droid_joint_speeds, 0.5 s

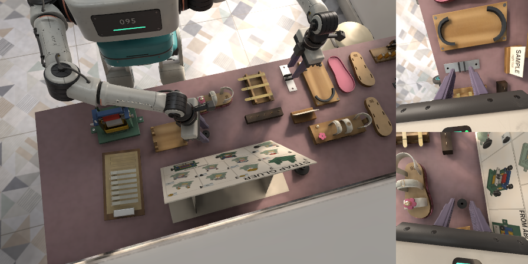R joints 100 -8 -103 71 -74 57 -4, 454 202 35, 6 37 -93, 99 -17 0, 42. L joints 97 109 -86 105 -89 101 -89, 261 582 65, 0 0 -100, 100 8 0, 38. Torso joints 232. Base. Camera 776 85 999, -32 9 -94, 16 99 4

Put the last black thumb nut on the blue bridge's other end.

[0.00, 0.01, -0.01, 0.02, -0.01, -0.01, 0.01, 0.84, 0.00, 0.00, 0.00, 0.00, 0.00, 0.00, 0.00, 0.70, 0.000, 0.000, 0.000, 0.000]
